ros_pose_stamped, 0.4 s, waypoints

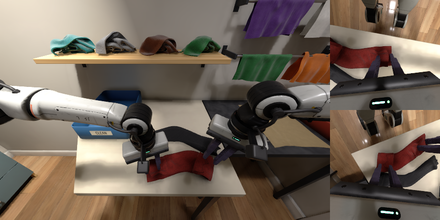R 361 -165 80, 9 15 -98, 47 86 18, 26. L 355 49 16, 2 -6 -100, -31 95 -6, 37. Base. Head 0 38. Camera 156 0 451, 79 0 -61, 0 -100 0
right_pose: {position: {x: 0.3608, y: -0.1646, z: 0.0795}, orientation: {x: 0.248, y: 0.965, z: 0.085, w: 0.024}}
right_gripper: {position: 0.0264}
left_pose: {position: {x: 0.3552, y: 0.0486, z: 0.0161}, orientation: {x: -0.155, y: 0.987, z: -0.029, w: 0.007}}
left_gripper: {position: 0.0365}
base: {forward: 0.0000, left: 0.0000, turn_left: 0.000}
head: {pan: -0.002, tilt: 0.659}

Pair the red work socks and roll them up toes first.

right_pose: {position: {x: 0.3611, y: -0.1645, z: 0.0794}, orientation: {x: 0.248, y: 0.965, z: 0.085, w: 0.024}}
left_pose: {position: {x: 0.3553, y: 0.0487, z: 0.0131}, orientation: {x: -0.155, y: 0.987, z: -0.032, w: 0.004}}
left_gripper: {position: 0.0308}
